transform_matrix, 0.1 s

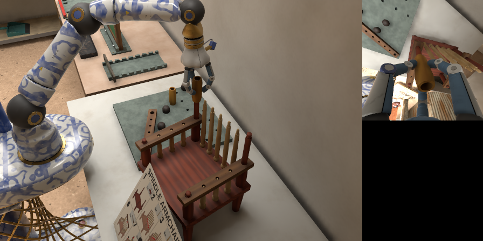R 590 -116 388, 3 -15 -99, -4 -99 15, 26, tips 0 -21 146, 18 10 146, -19 11 146. Base. Camera 222 -918 1064, 26 68 -68, 93 -37 -1
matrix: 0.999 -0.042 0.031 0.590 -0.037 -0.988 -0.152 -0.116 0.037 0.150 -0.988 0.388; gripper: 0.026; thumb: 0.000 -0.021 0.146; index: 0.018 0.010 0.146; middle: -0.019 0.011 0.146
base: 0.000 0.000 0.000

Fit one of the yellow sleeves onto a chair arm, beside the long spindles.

matrix: 0.999 -0.042 0.031 0.590 -0.037 -0.988 -0.153 -0.116 0.038 0.152 -0.988 0.365; gripper: 0.011; thumb: 0.000 -0.011 0.142; index: 0.005 0.004 0.140; middle: -0.004 0.002 0.138
